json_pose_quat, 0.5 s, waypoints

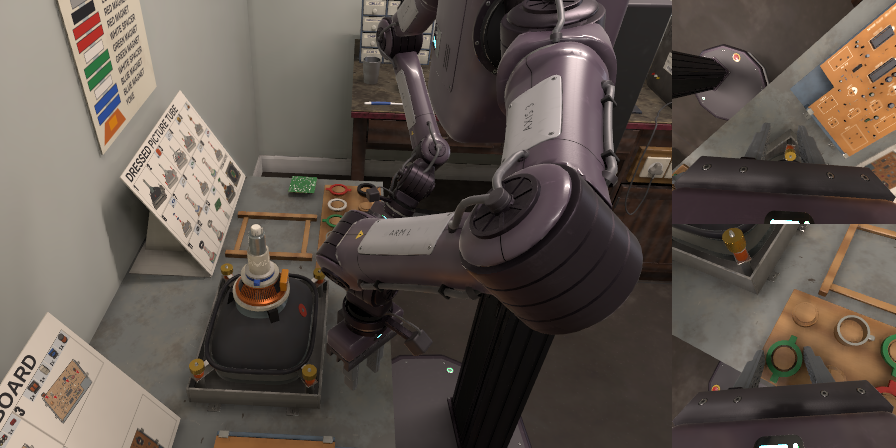R 207 -135 29, 49 24 -84, 44 -90 0, 55. L 254 282 160, 0 0 -100, 76 66 0, 38. Base. Camera 322 775 834, -3 -79 -61, -100 3 2
{"right": {"position": [0.207, -0.135, 0.029], "rotation": [0.064, -0.934, -0.216, -0.277], "gripper": 0.055}, "left": {"position": [0.254, 0.282, 0.160], "rotation": [0.000, 0.415, 0.910, -0.003], "gripper": 0.038}, "base": [0.000, 0.000, 0.000]}

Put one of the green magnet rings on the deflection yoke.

{"right": {"position": [0.207, -0.135, 0.036], "gripper": 0.040}}
